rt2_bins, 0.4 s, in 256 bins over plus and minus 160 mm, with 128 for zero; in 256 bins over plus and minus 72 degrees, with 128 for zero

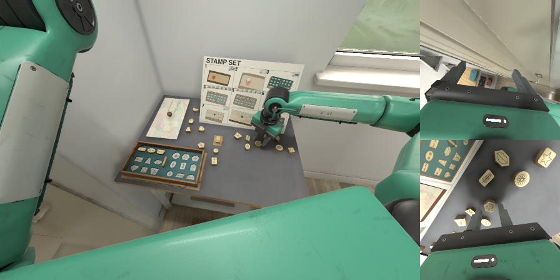R 474 -316 42, 0 1 -100, -87 -49 0, 38. L 238 294 767, -38 76 -52, 68 -15 -72, 110. Base. Head -12 52. Camera 128 -18 560, 60 -13 -79, -21 -98 0

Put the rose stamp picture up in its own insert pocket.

0 128 129 115 128 128 128 167 128 128 128 128 128 128 0 128 128 128 128 128
